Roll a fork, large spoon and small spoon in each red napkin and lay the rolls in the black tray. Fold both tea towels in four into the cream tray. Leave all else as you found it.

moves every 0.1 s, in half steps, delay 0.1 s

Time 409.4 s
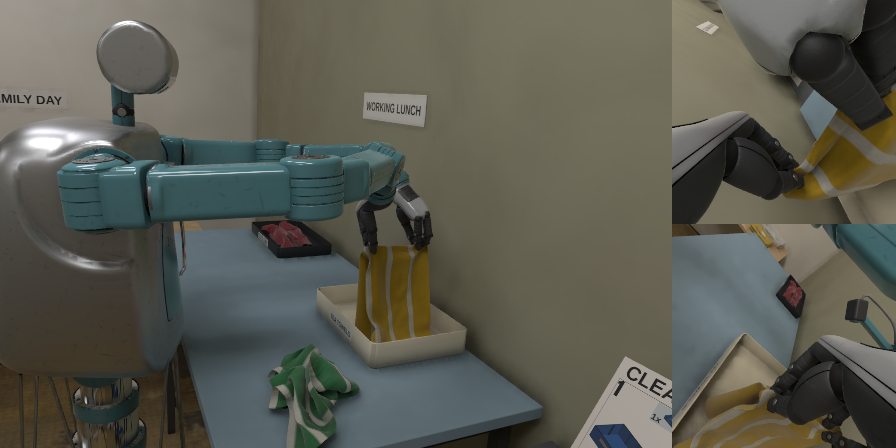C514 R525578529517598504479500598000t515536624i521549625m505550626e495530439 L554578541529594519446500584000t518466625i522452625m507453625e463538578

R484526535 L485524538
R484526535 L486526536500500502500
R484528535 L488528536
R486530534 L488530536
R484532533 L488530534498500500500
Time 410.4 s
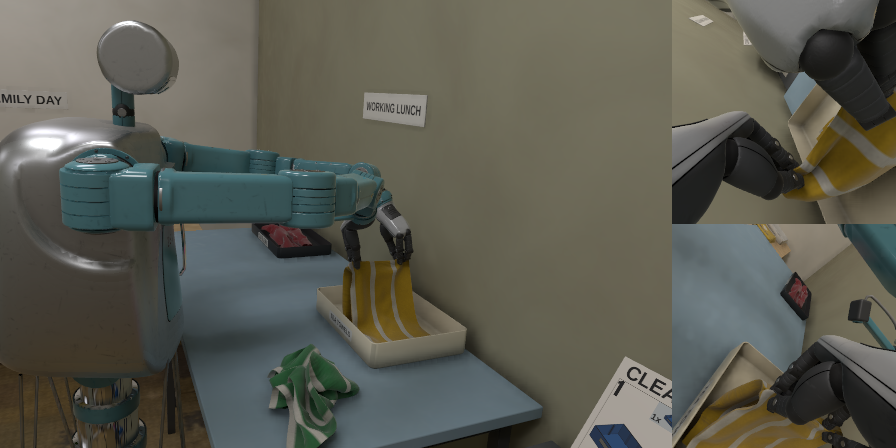C514 R518593546517598504479500598000t515536624i521549625m505550626e492537455 L547593558527595517446500584000t518466625i522452625m507453625e455546592

R487534530 L489532530500498502500
R487534532500502500500e487530532 L489534530498498502500
R487534530e485530531 L489534530
R487536530 L489536530500500502500
R488536528 L490534528500498502500
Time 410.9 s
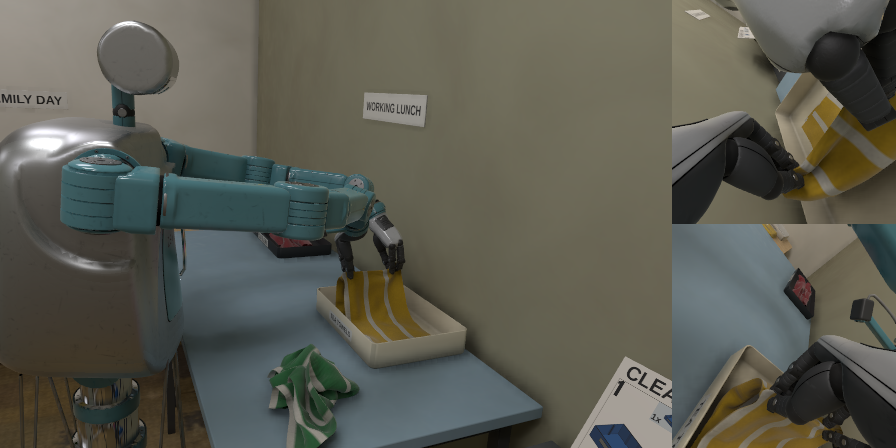C514 R515603555517598503479500598000t515536624i521549625m505550626e488545464 L543603567526595516445500584000t518466625i522452625m507453625e451552596

R486538526500502500500 L490538526
R488538524 L492538525500498502500
R490540524500502500500 L493540523500498502500
R491540523500504500500 L493540521498496502500
R489540520 L494540519
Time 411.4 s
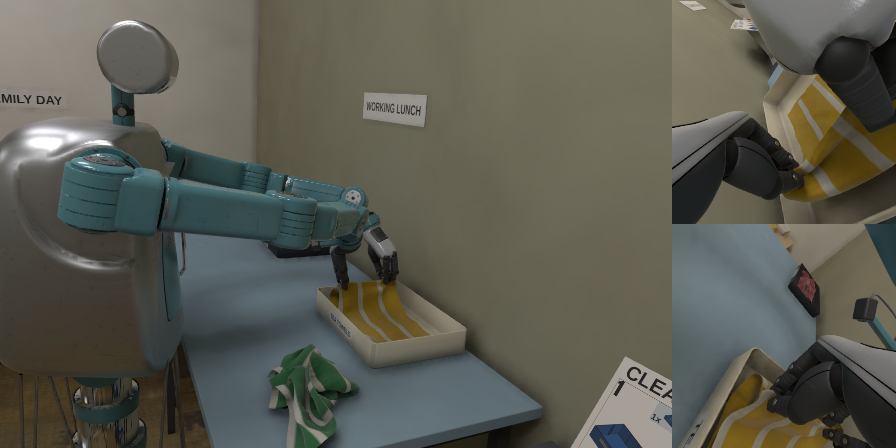C514 R512612560517599503481500598000t515536624i521549625m505550626e484550471 L541613572524596516444500583000t518466625i522452625m507453625e449556597

R492536517500504498500 L495536515500498500500
R493532515 L495530511500498500500
R496524509 L498522510
R496516507 L499516506500498502500
R497508503 L500508502
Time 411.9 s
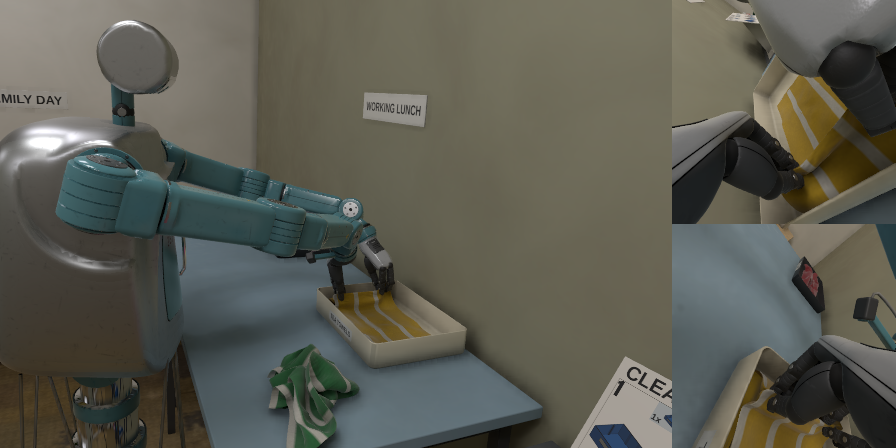C514 R511620564518598503483501599000t515536624i521549625m505550626e478556477 L539620576523596516442500582000t518466625i522452625m507453625e447560597

L500504500
hold
hold
R500502502500502500500 L500500502
R497502503 L499500504
R496502507501502496500 L499502506500498498500
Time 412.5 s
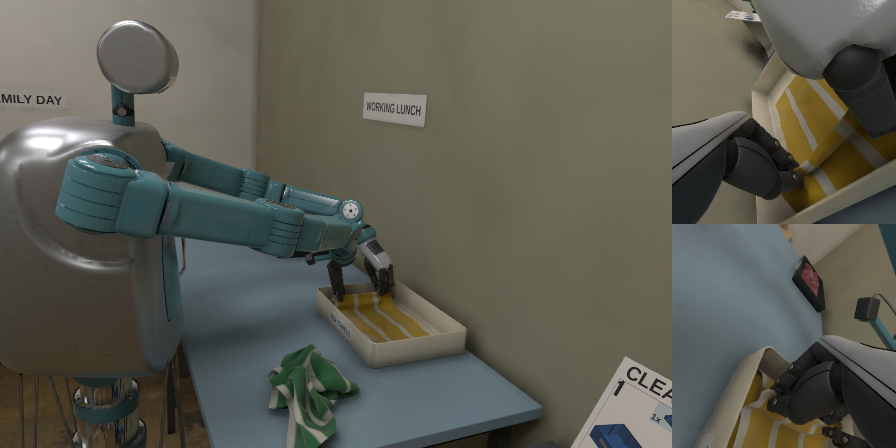C514 R511621564518598502484500599000t515536624i521549625m505550626e477556478 L539621576522596516442500581000t518466625i522452625m507453625e447561597

R496502507501504496500 L498504508500496498500
R496502507501504496500 L498504508500496500500
R496504507501504496500 L498504508
R496502507501502496500 L499502506500498500500
R497502503501502496500e501508496 L499502506
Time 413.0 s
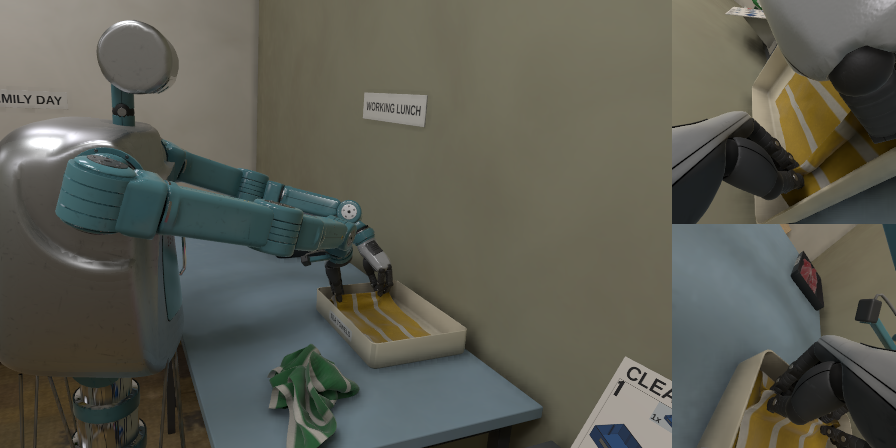C514 R510622566521598503486500599000t515536624i521549625m505550626e477556478 L538622578522596516440500580000t518466625i522452625m507453625e447561598

Re501508494 L500502502500498500500
hold
hold
R500500502
hold
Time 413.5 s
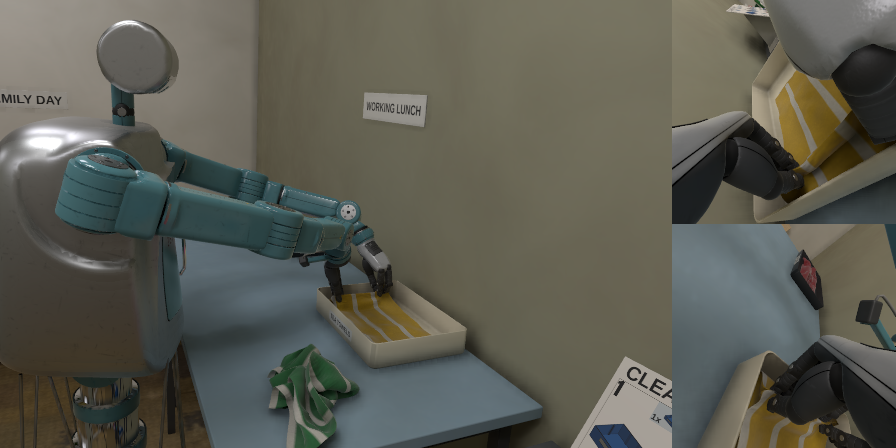C514 R510622566522597503487500599000t515536624i521549625m505550626e477557478 L538622578522596517439500579000t518466625i522452625m507453625e446561598

hold
hold
Rt503521492i499488495m499496497 Lt500476491i498510495m498504497
Rt501505497i500506500m499507499 Lt498492497i499493501m498492500
Rt500493500i500516501m499515500 Lt497505499i500484501m498482501
Rt500490500i499518501m500516500 Lt497508499i499480501m499482500
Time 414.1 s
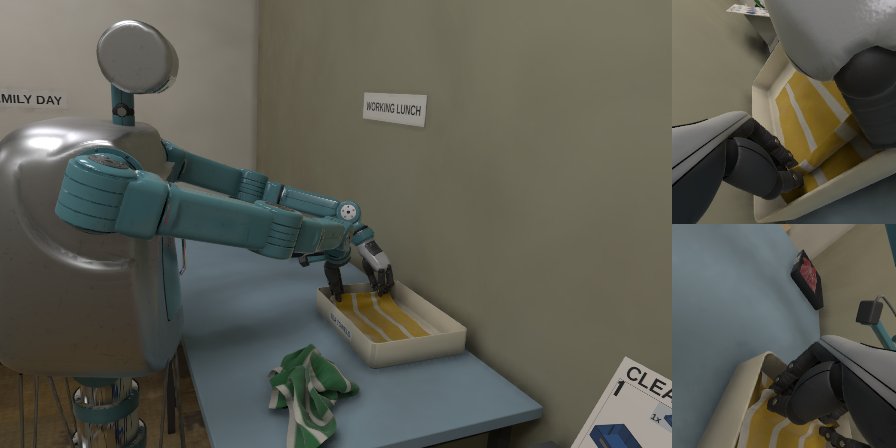C514 R509622566522597503487500599001t515537623i522552626m504554625e477557478 L538622578522596517439500579002t517464625i521447626m505448625e446561598

Rt500488501i499515499m500513500 L500500500t498511500i499486499m499486500
Rt500494501i500506499m500509500 Lt499506500i500494499m500494500
Ri500501499m500506500 Lt500502500i500500499m500499500
hold
Rt500501500 Li500501500
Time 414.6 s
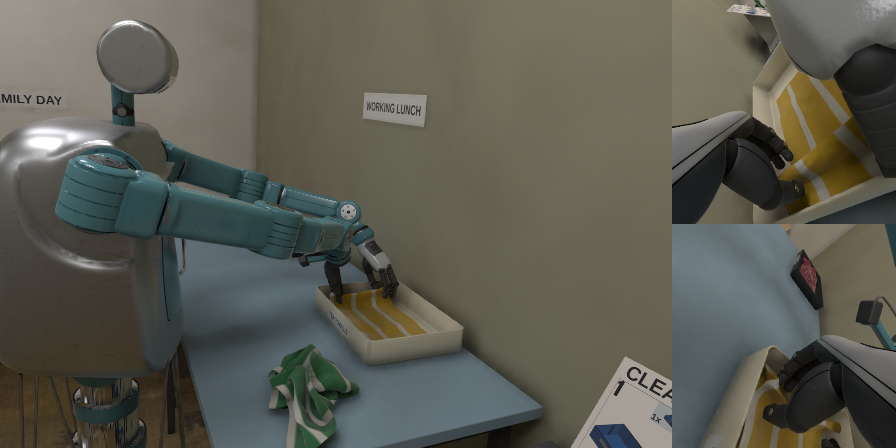C514 R510622566522597503487500599028t515526625i521567625m504571625e477557478 L538622578522596517439500579026t515474624i521433625m504433625e446561598

Rm501500500
Rm500499500
Rm500497501
Rm500496501
Rm500497500
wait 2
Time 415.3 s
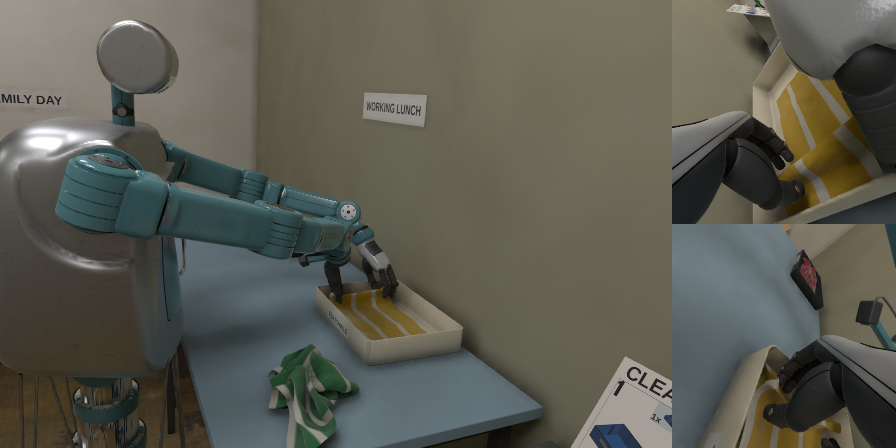C514 R510622566522597503487500599025t515527625i521567625m504567625e477557478 L538622578522596517439500579026t515474624i521433625m504433625e446561598

R498500500
hold
R500500500
hold
hold
R500494500 L500494500
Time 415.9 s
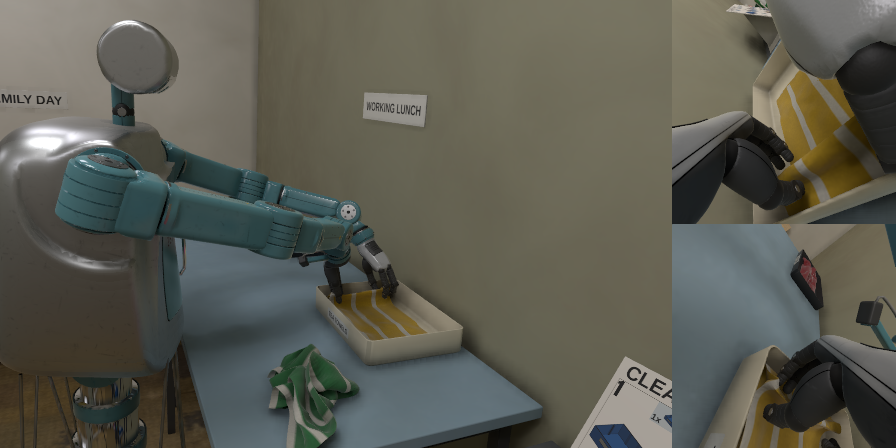C514 R509622566522597503487500599025t515527625i521567625m504567625e477557478 L538622578522596517439500579026t515474624i521433625m504433625e446561598

R500486498 L500486498e500486508
R501476496 L501476496
R501468496 L501470496
R499460494 L499462494
R496454489500502500500e522482474 L498454491500498500500
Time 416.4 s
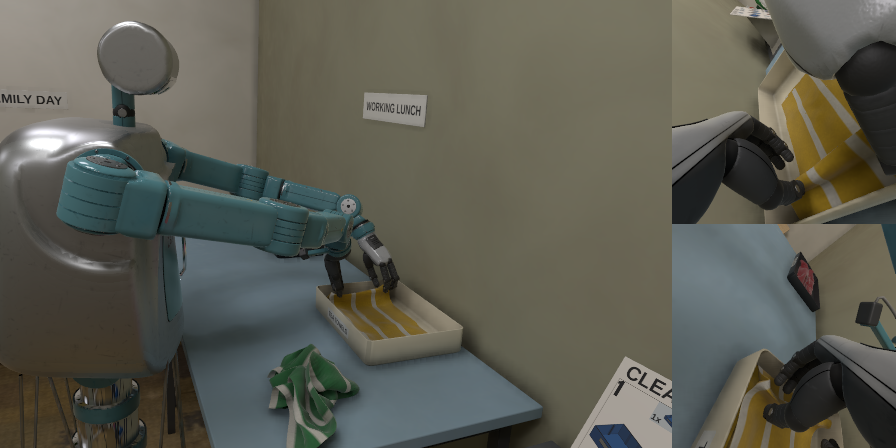C514 R509615566522597503487500599025t515527625i521567625m504567625e481554475 L538616577522596517439500579026t515474624i521433625m504433625e446557600

R493452486500504500500 L497452487500496502500
R489454483500506500500 L497454487500494502500
R487462485 L496462489
R487470485500504500500 L494468488498496502500
R490478488 L496476489
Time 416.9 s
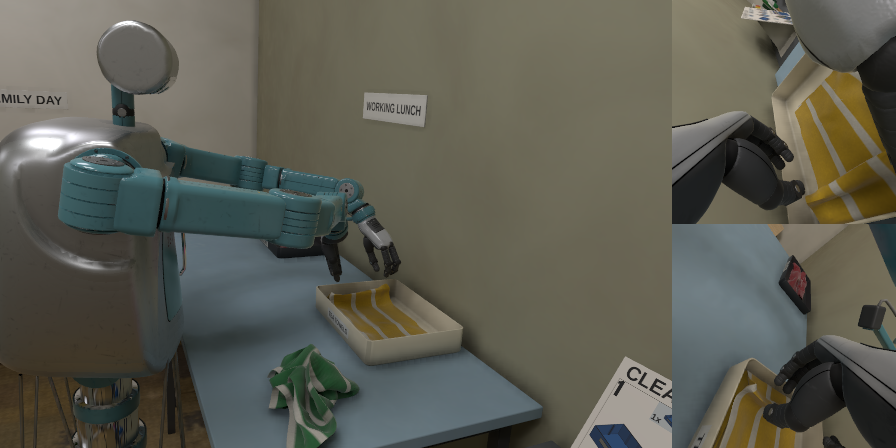C514 R507605562523597502491500600025t515527625i521567625m504567625e487548467 L537605574520597517436500577026t515474624i521433625m504433625e445552603

R492484492500502502500 L497482493500498500500
R495492495
L498498500
hold
hold
R500494490500502500500t500497500i500503500m500503500 L493498503498498502500t500504500i500496500m500496500
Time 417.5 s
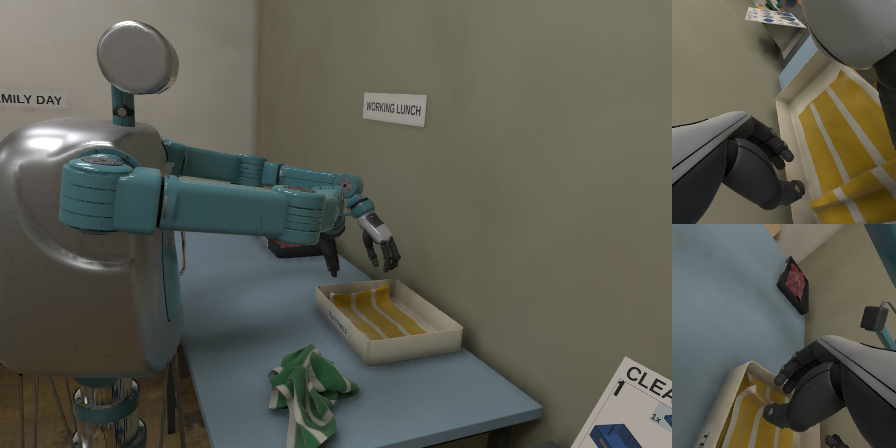C514 R506602560522598502492500600025t515527625i521567625m504567625e488547465 L537602573520597517435500576026t515474624i521433625m504433625e445551603

R499488475500506502500t500491500i500508500m500509500 L485494505t500509500i500491500m500491500
R501482457499508504500t500491500i500509500m500509500 L474488506498496502500
R500476445501510506500 L466484507497496503500
R500470428500512508500 L457482511497494505500
R500466416500514510500e523474415 L450480511494492507500
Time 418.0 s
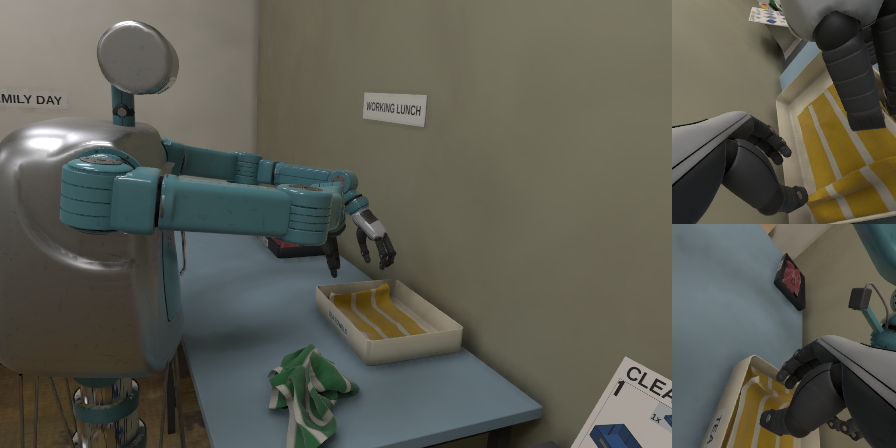C514 R506599552520598501497500600042t515518625i521576625m504576625e491545457 L532600574518597516433500575043t515482624i521424625m504424625e441550607

R502468408500516510500 L446480512494492507500
R501474406500516510500 L442480510494492507500
R501482404500516510500 L443482508495492505500e454482531
R502488402500514508500 L443484508493492505500
R502492402499510506500 L441486505492492506500
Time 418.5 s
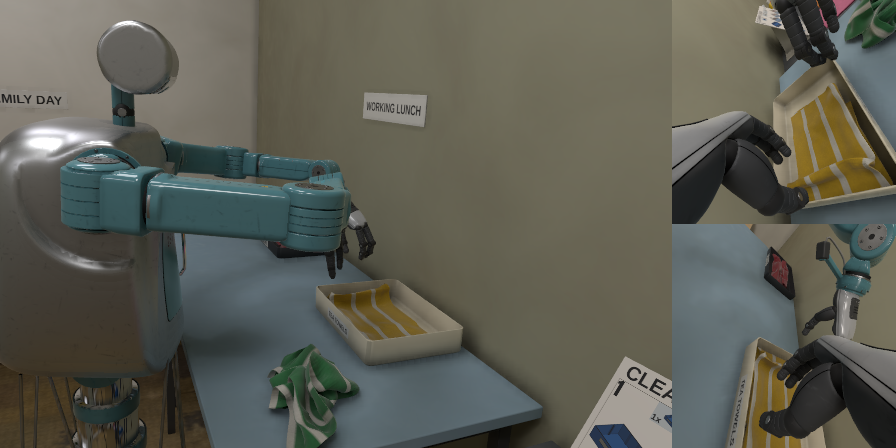C514 R506592529512599499511499599044t515518625i521577625m504576625e496540433 L517595577512599512428500569044t515483624i521424625m504424625e430546616

R499494403499508506500 L440488503494492507500
R501494404501508506500e480492407 L440488503495492505500
R502496402501506506500 L440488503495492505500
R502496402499506504500 L440488501495492505500
R502496402499508504500 L442490501495492505500
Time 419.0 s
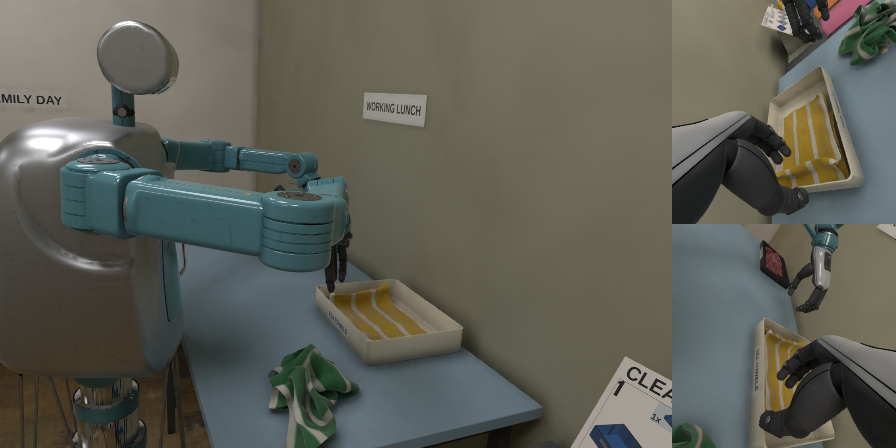C514 R506590503507600499519499598044t515518625i521577625m504576625e491539407 L501592578507599508423501564044t515483624i521424625m504424625e416544622

R501496404501508506500 L441492499495492505500
R501496404501506506500 L441492497495492505500
R502498402499506504500 L439494497495492505500
R503500404499508504500e442492432 L442496495495494505500
R502500416501506504500 L448496494495494505500
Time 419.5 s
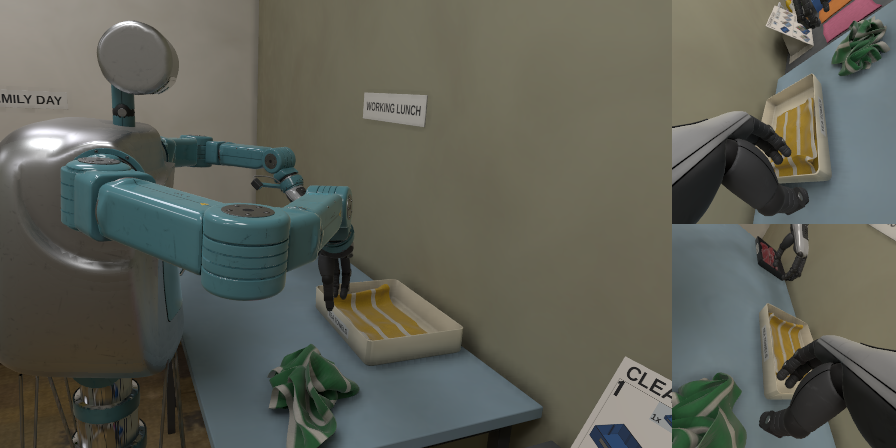C514 R506589474503600500526500596044t515518625i521577625m504576625e475538381 L484589577503600503418500557044t515483624i521424625m504424625e400541626

R501498431501506504500 L458496497495494503500
R502500447 L468498497497496503500
R502500464 L478500497498498502500
R502500480 L488500497
hold
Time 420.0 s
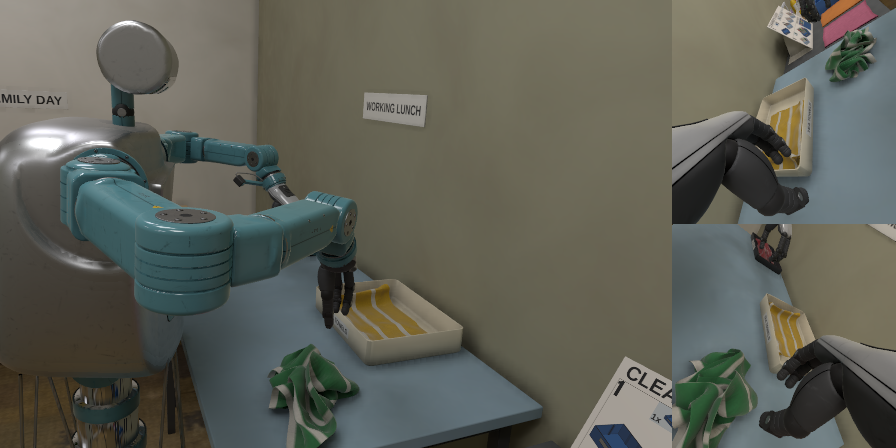C514 R506588460501600500530499596044t515518625i521577625m504576625e467538373 L475589576501600500416500554044t515483624i521424625m504424625e393539626

R500500500500502502500 L500500500500500502500
hold
hold
B501499495
B503494484
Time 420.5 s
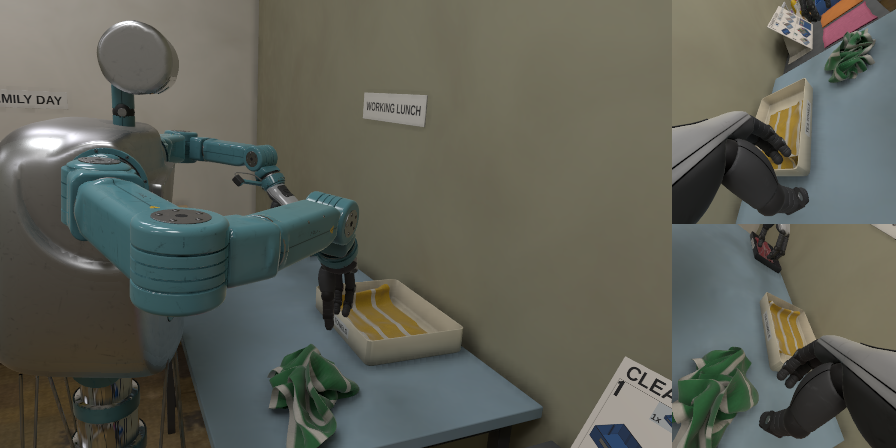C514 R506588459500600500530500595044t515518625i521577625m504576625e466538373 L474589576500600500416500554044t515483624i521424625m504424625e393539626

B505490474
B505490475
R500502498 B503495486
hold
hold
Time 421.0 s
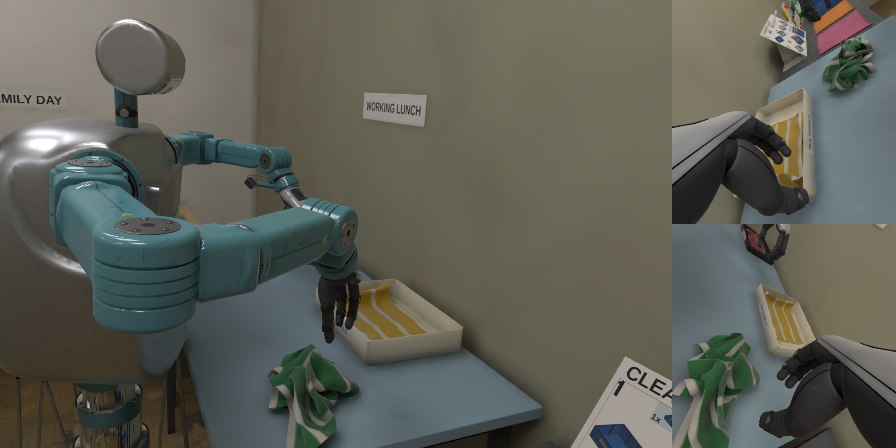C514 R507589447500600501537500593044t515518625i521577625m504576625e461538365 L483589566500600500420500560044t515483624i521424625m504424625e405539622

hold
hold
hold
hold
R502500514500498500500t500501500i500498500m500498500 L511500496
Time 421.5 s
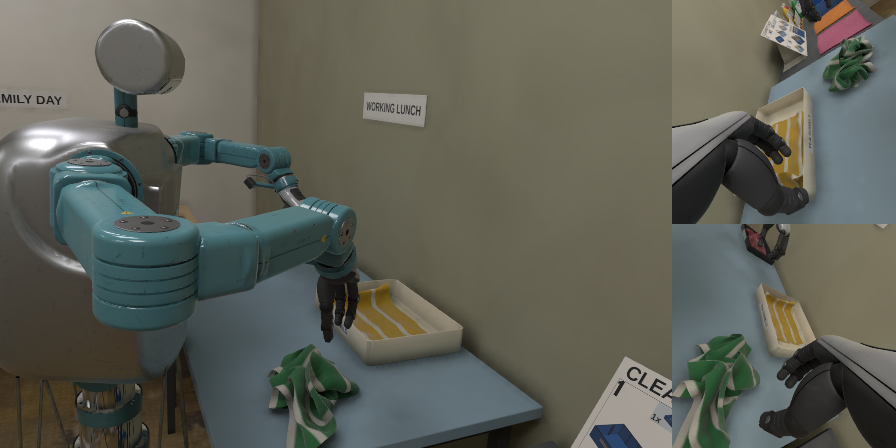C514 R507589448500600500537500593044t515518625i521577625m504576625e461538365 L483589567500600500420500560044t515483624i521424625m504424625e405539623

R506500527500496500500t501505499m500499500 L523500485500502498500t500495500i500503500m500501500
R511502544500492500500t500501500m500499500 L538500479502506498500t500499500i500501500
R515502559500490500500 L549502473502506498500t500494500i500503500m500502500
R519502576500488500500 L564502467502508498500t500501500i500499500m500501500
R521502588500488500500 L575504463503508496500
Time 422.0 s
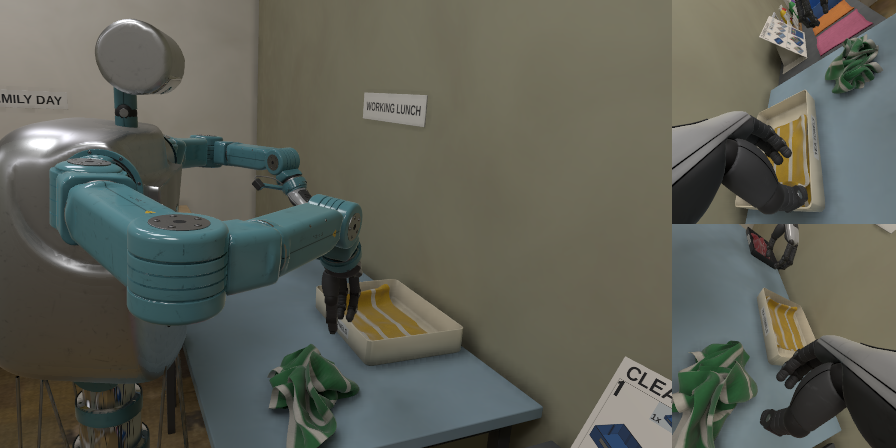C514 R509589459500600500531500595041t515519624i521575625m504575625e472539374 L492589562501600501422500562038t515479624i521426625m504425625e418542620

R522502594500486500500 L579504462505510497500i500499500
R520504594500484498500e559500578 L579506462505510497500
R518506594500484498500e552500581 L581506462503510496500
R520506594500486498500e547506586 L580508464503508494500
R520508594502486500500e543508592 L580510466503508494500
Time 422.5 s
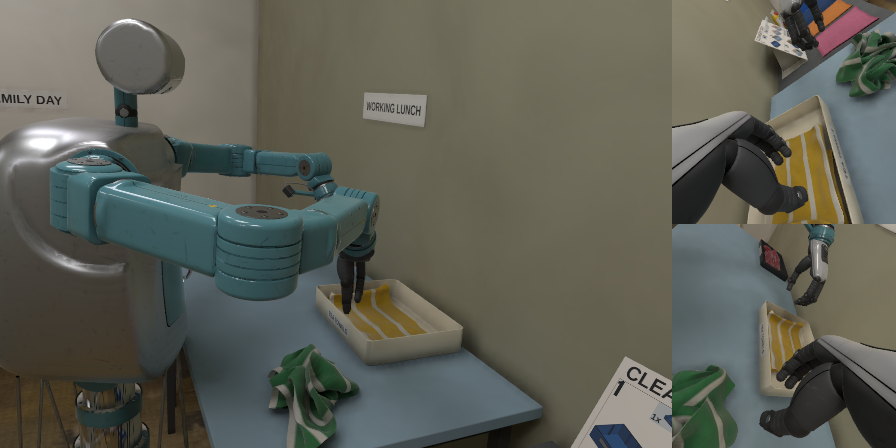C514 R514590481500600499519501598041t515519625i521575625m504575625e485540391 L510590553503600504427500569041t515481624i521425625m504426625e436546613

R518508594502484500500 L581510470505510495500
R516510594500484498500 L583512472503510494500
R512514595501486496500 L583516472503508496500
R510520595501488496500 L581522476503508496500e558504436
R510526593501488496500 L580524478503510494500
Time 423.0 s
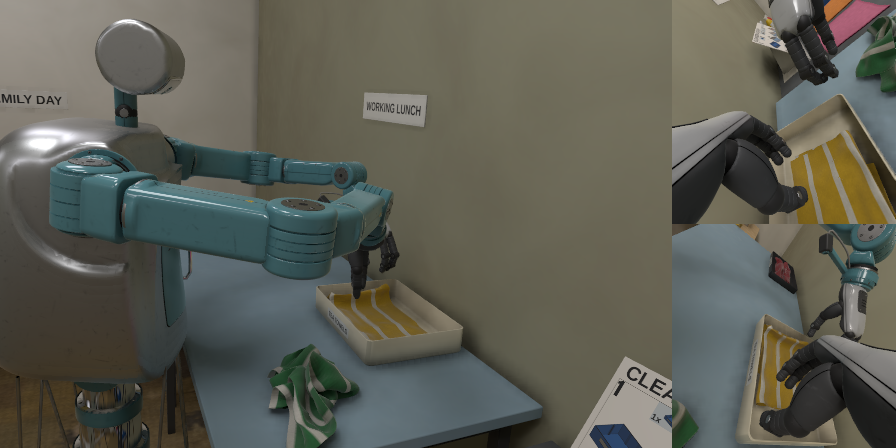C514 R518593509500600499504500600041t515519625i521575625m504575625e494543421 L534594545506600506434500575041t515481624i521425625m504426625e457548595

R513534587501486496500 L576534477503510494500
R516546579501486496500 L568546478505510495500
R524564554501486496500 L549564481503510494500
R528578527503490496500 L528576486501508496500
R525578508502494498500 L513576494500506498500
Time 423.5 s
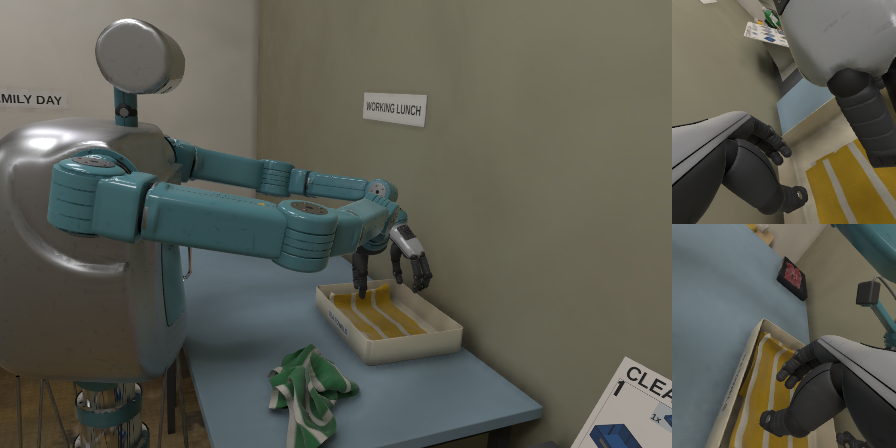C514 R522603527502600499493501600041t515519625i521575625m504575625e492550441 L551604540510599508440500580041t515481624i521425625m504426625e466552579

R518568499500496498500 L507564495
R513552496 L502548498
R509536495500498498500 L500534500502502498500
R505518497 L500518500
R500506498e504496501 L500506500500500500500
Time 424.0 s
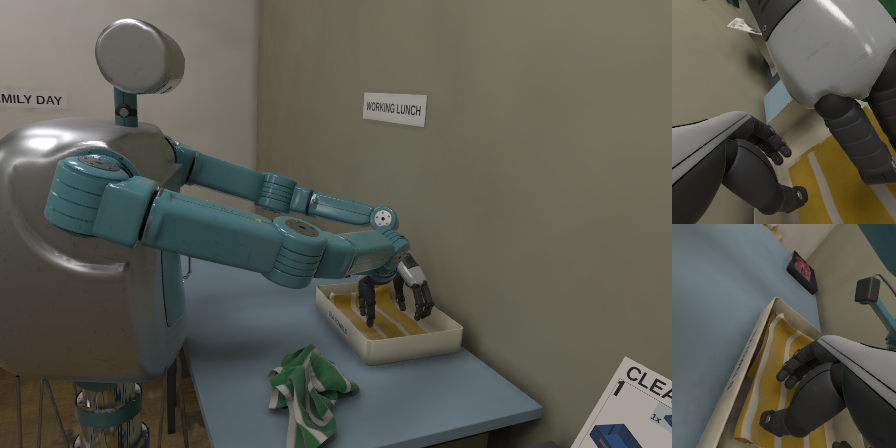C514 R527620528503600500489500599041t515519625i521575625m504575625e488559449 L553620538512599508444500583041t515481624i521425625m504426625e467560571

hold
hold
hold
hold
R502516498500498500500 L500516498
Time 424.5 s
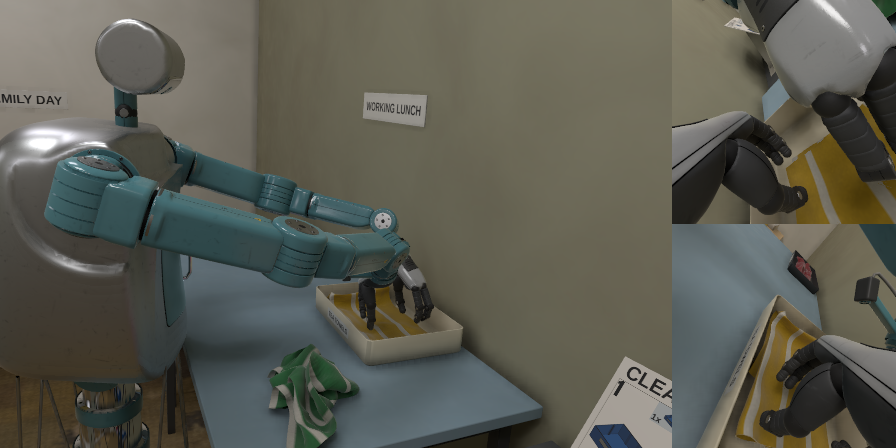C514 R527620528504600500489500599041t515519625i521575625m504575625e488558449 L553620538512599508443500582041t515481624i521425625m504426625e467560571

R503532494500496500500 L501532496500502500500
R503540494500496500500 L501540492
R503536494500496500500 L501538492500502500500
R501524496 L499524494500502500500
hold
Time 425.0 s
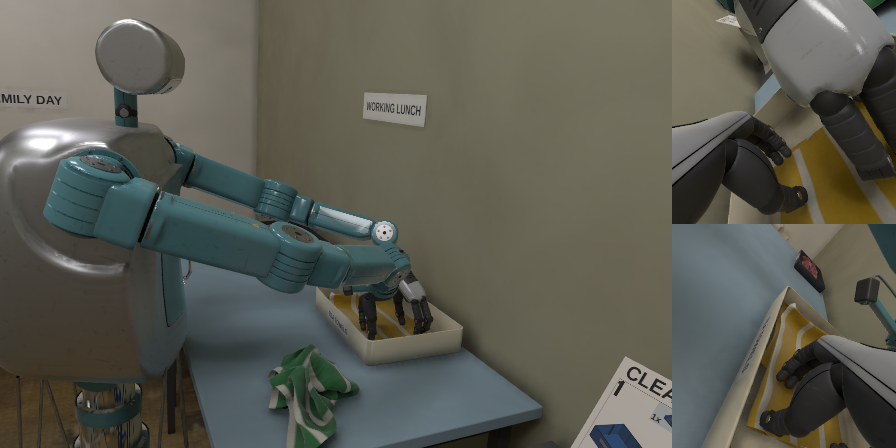C514 R527628526503600500485500599041t515519625i521575625m504575625e485562453 L553628537511599508444500583041t515481624i521425625m504426625e468563565

L500500500
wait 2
R500502500 L500502500
R500504500 L502506500
R500508500 L502508500
R500508500 L500508500
R500510502 L500508502
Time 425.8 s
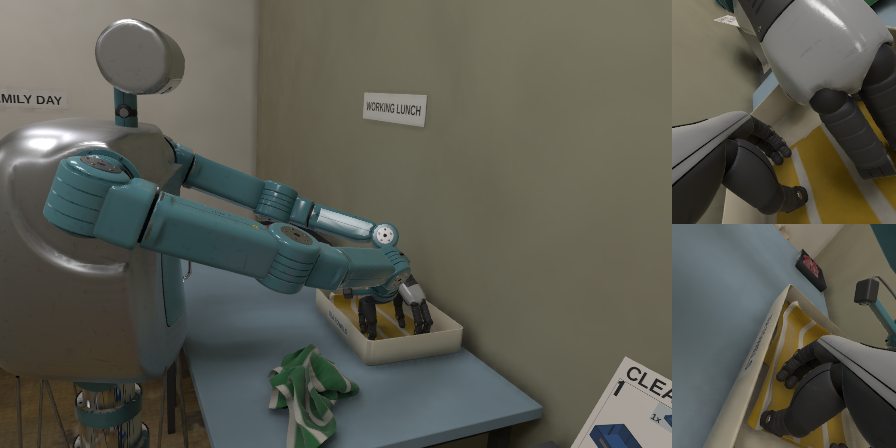C514 R528629526504600500486500599041t515519625i521575625m504575625e485562453 L553629537512599508445500583041t515481624i521425625m504426625e468563564

R500510500t501500500 L500510502
R500510500
Ri500501501
Rt501501500
R500510498 Li500499501
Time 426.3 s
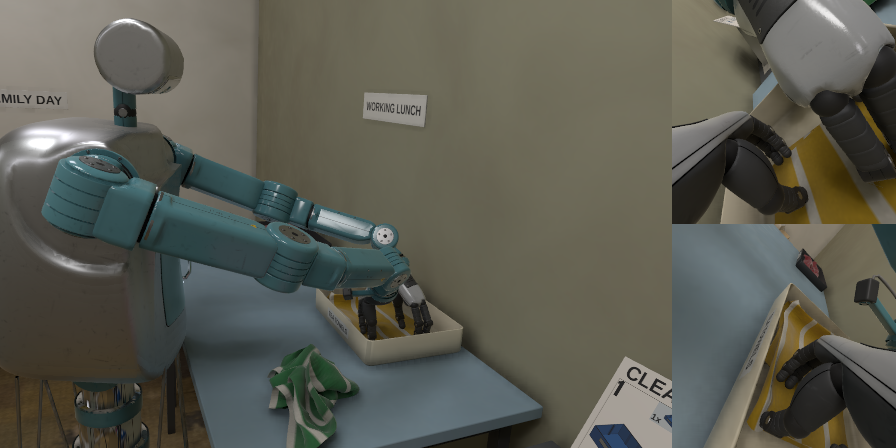C514 R527629527504600500486500599042t515518624i521574625m504575625e484563455 L553629537512599507445501583041t515481624i521426625m504426625e469563563

Rt501502500
Rt501504500i500497500m500497500 Lt500497500i500501500m500502500
Rt501505500i500494500m500495500 Lt500495500i500505500m500504500
Rm500495500 Lm500504500
R500510498t500505500i500494500m500495500 Lt500496500m500504500
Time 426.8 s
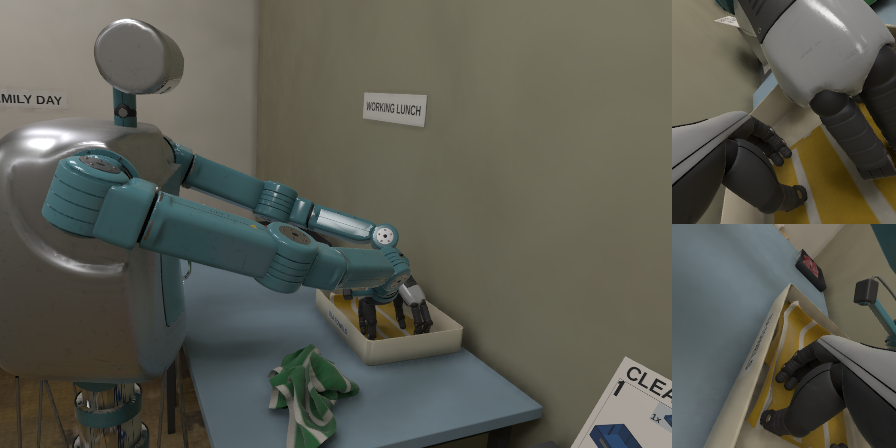C514 R527629527504600501485500599036t515520624i521571626m504572625e485563455 L553629537512599507445501583036t515479624i521427625m504428625e469563563

R500508498t500505500i500494500m500495500 Lt500496500i500505500m500504500
Rt500505500i500494500m500495500 Li500505500m500504500
Rt500505500i500493500m500495500 L499510504t500496500i500505500m500504500
R501510496t500505500i500493500m500495500 Lt500496500i500505500m500504500
Rt500506500i500493499m500495500 Lt500496500i500505500m500504500
